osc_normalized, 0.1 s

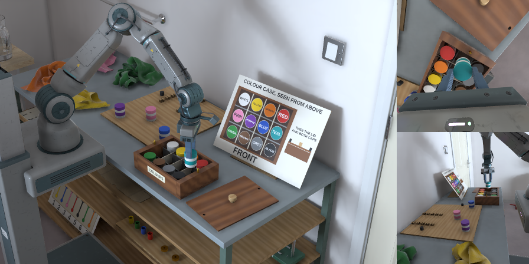R 370 -365 922, 0 0 -100, -80 -59 0, 43. Base. Camera -776 -1735 2108, 56 64 -53, 76 -65 0

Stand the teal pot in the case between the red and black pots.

[0.000, -0.001, -0.045, 0.000, 0.000, 0.000, 0.33, 0.000, 0.000, 0.000]
